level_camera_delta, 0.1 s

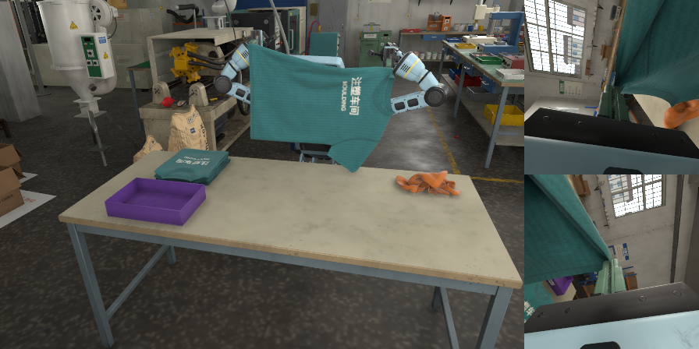R -57 191 1864, -26 -2 -97, 0 -100 2, 2. L 552 289 1696, -27 18 -95, 5 98 17, 2. Base. Camera 788, -1 43 90, 100 3 0

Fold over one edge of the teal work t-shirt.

R502493510496500501499 L502494509495500501498 B500500500
